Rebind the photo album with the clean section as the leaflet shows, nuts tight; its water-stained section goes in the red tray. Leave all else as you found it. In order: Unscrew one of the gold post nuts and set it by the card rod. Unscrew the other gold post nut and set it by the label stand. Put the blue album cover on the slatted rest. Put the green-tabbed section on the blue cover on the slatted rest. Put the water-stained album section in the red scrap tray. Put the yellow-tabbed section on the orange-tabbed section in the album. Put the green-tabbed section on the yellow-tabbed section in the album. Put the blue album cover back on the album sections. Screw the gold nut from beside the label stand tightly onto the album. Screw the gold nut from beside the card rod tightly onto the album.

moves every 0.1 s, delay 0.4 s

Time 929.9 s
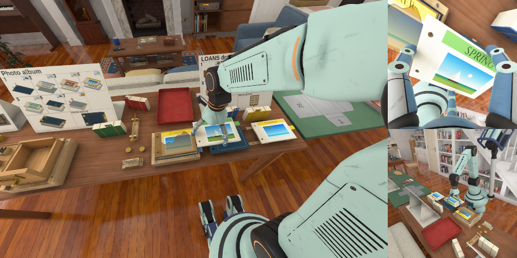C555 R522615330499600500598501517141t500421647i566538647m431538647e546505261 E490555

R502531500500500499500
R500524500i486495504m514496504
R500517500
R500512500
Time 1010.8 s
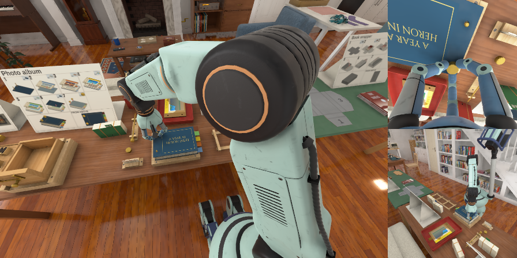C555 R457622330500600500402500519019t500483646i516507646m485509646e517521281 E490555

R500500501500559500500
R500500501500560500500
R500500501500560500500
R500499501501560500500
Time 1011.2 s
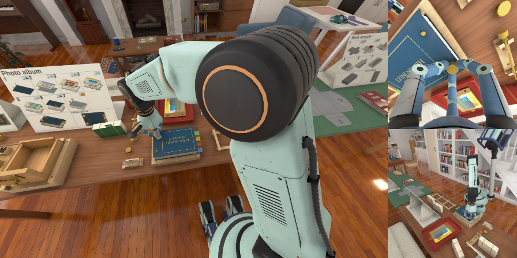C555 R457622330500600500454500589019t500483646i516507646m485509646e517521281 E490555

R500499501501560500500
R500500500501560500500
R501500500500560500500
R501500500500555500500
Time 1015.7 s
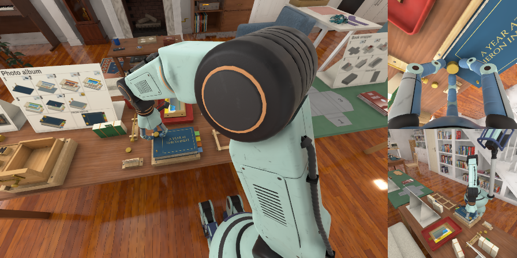C555 R457622330501600500539500408031t500476646i520512646m480512646e517521281 E490555

Rt500501500i499500500m501500500
Rt500506498i495498497m505497497
Rt500510497i490494495m511494494
Rt500513495i484491491m516491491
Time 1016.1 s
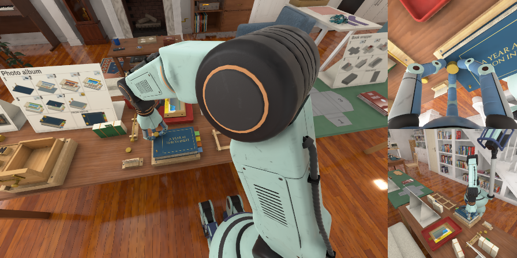C555 R457622330500600500556500417026t500477646i517510647m483510647e517521280 E490555

Rt500509496
R500500500500504500500
R500500500500524500500
R499499501500546500500
R500499501500556499500i485493492
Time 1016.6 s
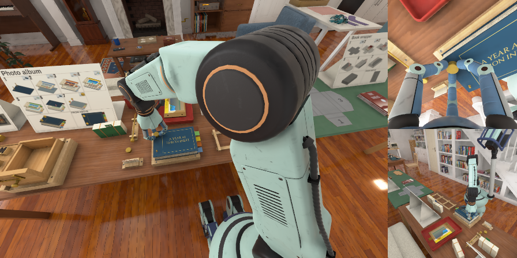C555 R457622330500600500556500417020t500482645i516509646m485509646e517521280 E490555

R500500500500557499500
R500500500501559500500
R500499500501559500500
R500499500500559500500
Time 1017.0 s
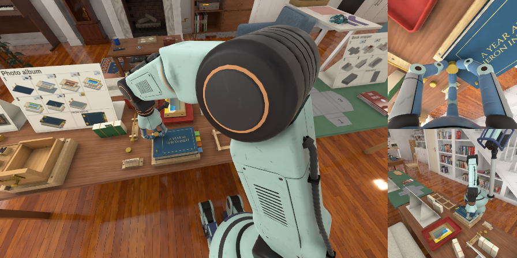C555 R457622330500600500523500403019t500482645i516508646m486509646e517521281 E490555

R500500500500559500500
R500499500500557499500i485495492m513491492
R500499500500558499500
R500500500500559500500
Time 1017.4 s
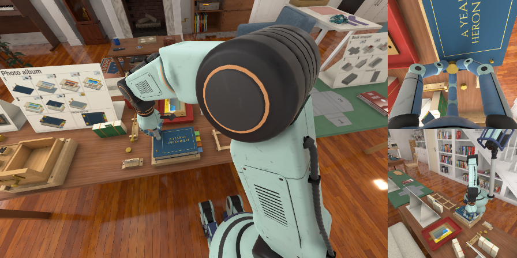C555 R457622330500600501442500419019t500482645i516508645m486509646e517521280 E490555

R500499500501559500500
R500499500500559500500
R500499500500559500500
R500499500500558500500
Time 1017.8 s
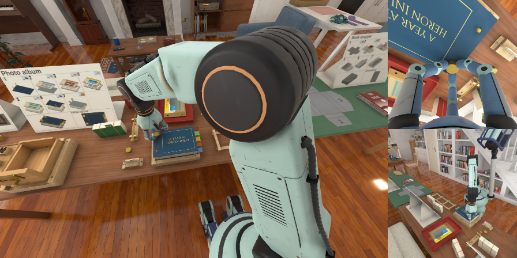C555 R457622330501600500400501492019t500482645i516508645m485508646e517521280 E490555

R500499500501558500500
R500499500501558500500
R500499500500558500500
R499499500500559500500
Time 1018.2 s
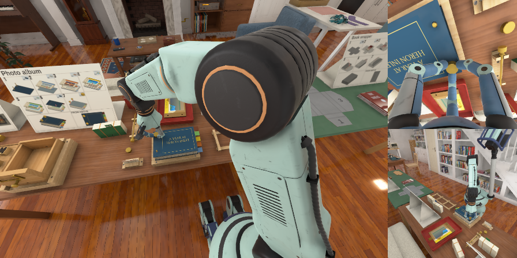C555 R457622330500600500431500572019t500482645i515508645m485508646e517521281 E490555

R499499500501558500500
R500499500501557500500t500510496i487495494m513490492
R500499500500558500500
R499499500500558500500
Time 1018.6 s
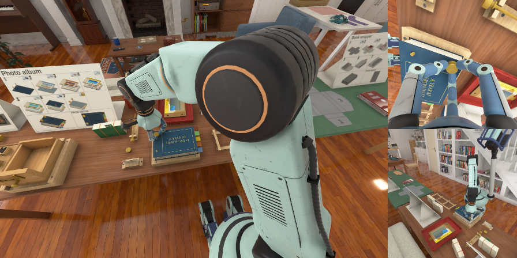C555 R457622330500600500510500599019t500481645i515508645m485508646e517521281 E490555

R499499500500558499500
R499500500501559499500
R500500500501555500500
R500499500500534500500i484498494m512486492
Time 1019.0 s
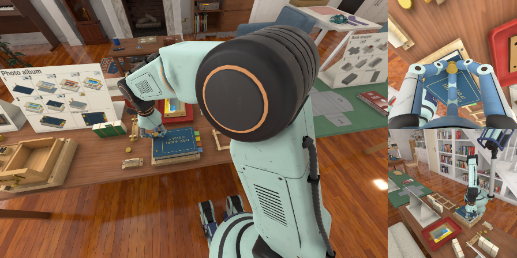C555 R457622330500600500583500556019t500482645i515508645m485509646e517521281 E490555

R500499500500512500500t500508496i484502494m509482492
hold
Rm509481491
Rt500507497i488500495m510491494
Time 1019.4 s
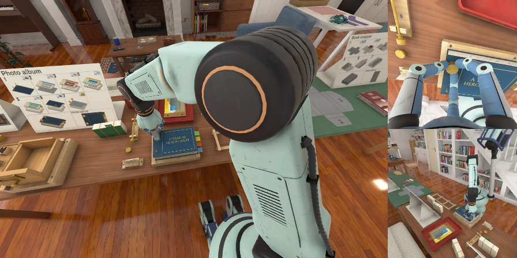C555 R457622330500600500597500475019t500483645i517504645m487513646e517521280 E490555

Rt500502499i496500498m505499498
Rt500499500i501500500m501503500
Rt500496500i502501500m499504500
Rt500495500i503502500m497505500
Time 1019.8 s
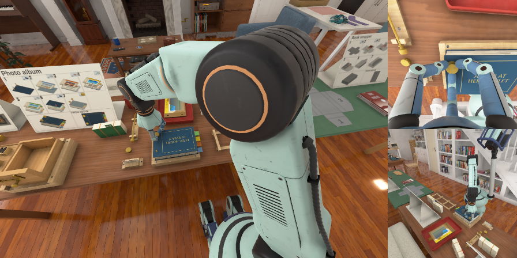C555 R457622330500600500594500465019t500482645i516506645m484508646e517521280 E490555

Rt500491501i507506500m493505500
Rt500494501i506506501m493503500
Rt500496501m495501500
hold
hold
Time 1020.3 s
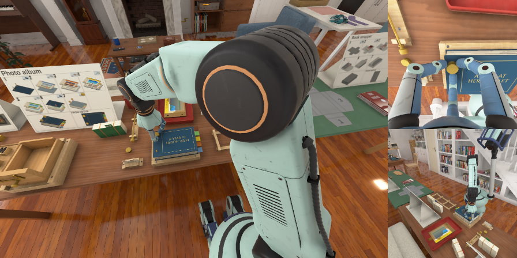C555 R457622330500600500594500465027t500478645i519508645m482513646e517521280 E490555

R500489500t500499500i500501500
R499479500500497500500
R496481499500485500500
R494489498500472500500
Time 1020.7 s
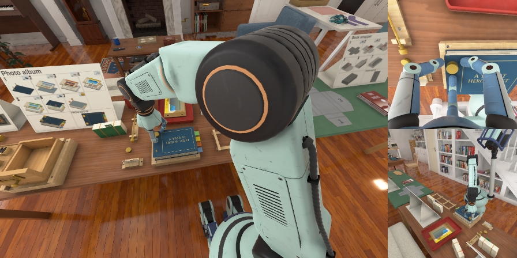C555 R457622330500600500594500465039t500473646i524513646m476515646e517521280 E490555

R492495497499462500500
R491499497499456500500
R490501497500454500500
R490500497500454500500
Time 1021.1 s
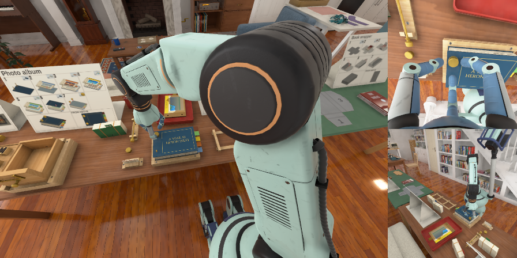C555 R456615330500600500598500479040t500472646i524514646m476515646e518520279 E490555

R491500497500455500500
R491500497499454500500
R490500497499453501500
R490500497500455501500
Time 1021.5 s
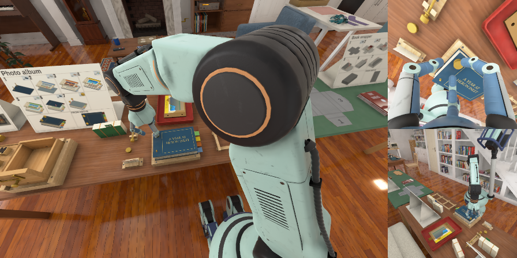C555 R452614329500600500590500543040t500472646i524514646m476515646e516521279 E490555

R491500496500455500500
R491500497500455500500
R490501497499454500500
R491500497499455500500
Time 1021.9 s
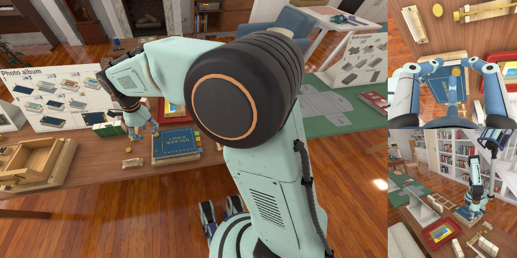C555 R448614327500600500541500591040t500472646i524514646m476515646e514522279 E490555

R491500497500454500500
R490500497500455501500
R490500497499454500500
R491500497499455500500
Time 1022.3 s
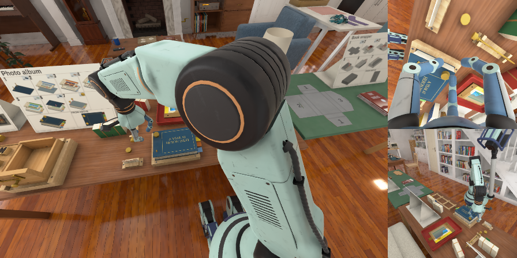C555 R444615326500600500474500597040t500472646i524514646m476515646e511523279 E490555

R490500497500454500500
R491500496500454500500
R491500496500455500500
R490500497499454501500
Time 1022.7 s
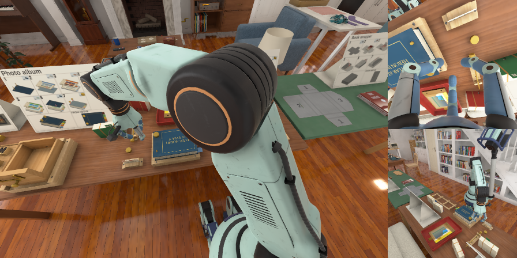C555 R439614324500600500418500558040t500472646i524514646m476515646e509525279 E490555

R490501497499454500500
R490500497500454500500
R490500497500454500500
R491500497500454501500
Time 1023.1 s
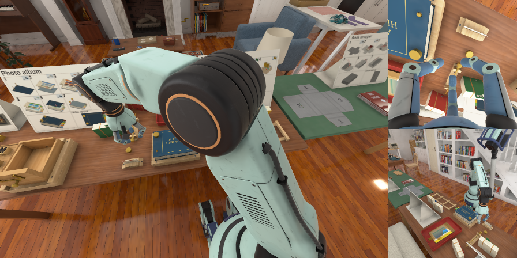C555 R435614323500600500400500494040t500472646i524514646m476515646e506526279 E490555

R491500497500454501500
R491500497500455500500
R490500497500455500500
R490501496499454500500
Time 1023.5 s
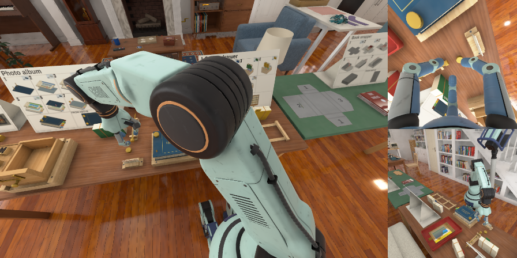C555 R431614322500600500428500431040t500472646i524514646m476515646e503528279 E490555

R490501496499454500500
R491502497500455500500
R492506498500460500500
R493511498500467501500
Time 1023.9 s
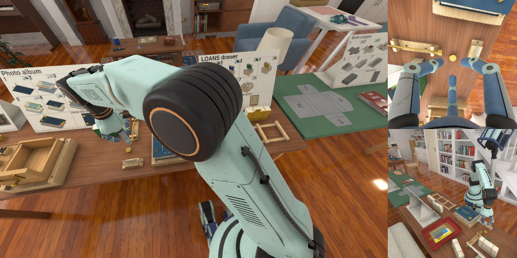C555 R427614320500600500488500401040t500472646i524514646m476515646e501530279 E490555

R495520498500478501500
R498527499500488500500
R499528500500494500500
R500524500
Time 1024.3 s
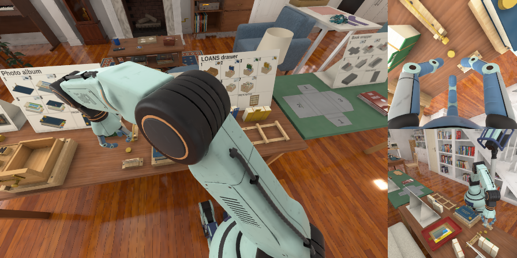C555 R423616319501600500550500413040t500472646i524514646m476515646e497533279 E490555

R501515499
hold
hold
hold
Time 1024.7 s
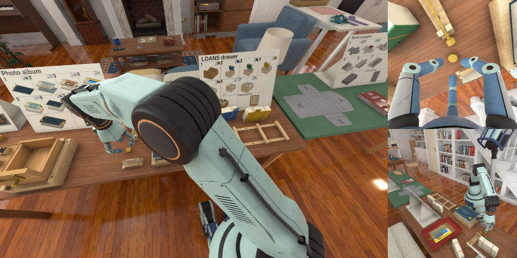C555 R422627319500600500564500423040t500472646i524514646m476515646e495536280 E490555

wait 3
R500508501
R500516501
R500516500
R500512500
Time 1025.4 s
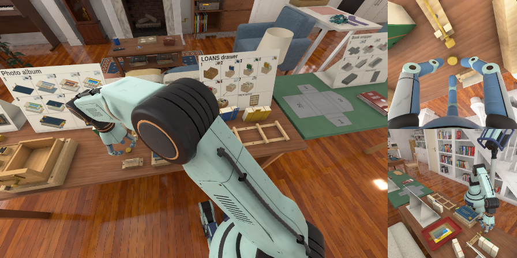C555 R422630318500600500564500423040t500472646i524514646m476515646e494537280 E490555

R500510500
R501509500
R500506500
hold
